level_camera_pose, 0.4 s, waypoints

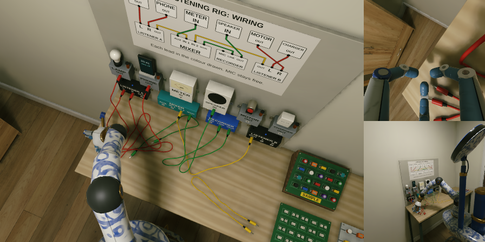R -356 1243 416, -53 83 18, 78 56 -27, 26, tips 0 -21 132, 18 10 132, -18 10 133. Base. Camera 1282, 1 93 38, 100 -1 0
R411811354447583518578556473026t500500500i500500500m500500500 B500500500

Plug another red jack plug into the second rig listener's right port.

R410812351448582522577557471026t500501500m501500500
